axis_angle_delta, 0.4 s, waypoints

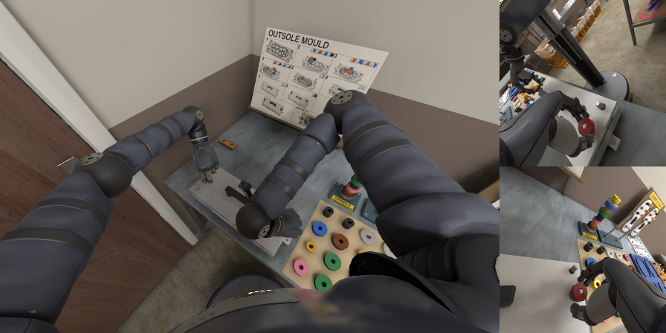R 279 -159 79, 0 0 -100, 12 -99 0, 39, tips 15 20 124, 23 74 126, 6 74 125, -10 40 66, -21 39 59. L 536 49 80, 0 0 -100, 99 12 0, 26, tips 15 -26 124, 24 -67 125, 7 -67 126, -10 -43 56, -22 -42 51. Base. Head -14 52. Camera 123 -18 630, 60 -15 -79, -25 -97 0

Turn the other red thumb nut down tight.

right position: 0.0 0.0 0.1; rotation: 0.01 0.02 -1.00 0.7; gripper: 2.3; thumb: 0.0 0.7 0.0; index: 0.0 -0.9 0.0; middle: 0.0 -0.9 0.0; ring: 0.0 0.0 0.0; little: 0.0 0.0 0.0
left position: 0.0 0.0 0.1; rotation: 0.07 0.00 1.00 0.9; gripper: 3.1; thumb: 0.1 0.3 0.0; index: 0.0 -0.3 0.0; middle: 0.0 -0.3 0.0; ring: 0.0 0.0 0.0; little: 0.1 0.1 0.0
base: 0.0 0.0 0.0
head: 0.1 0.0
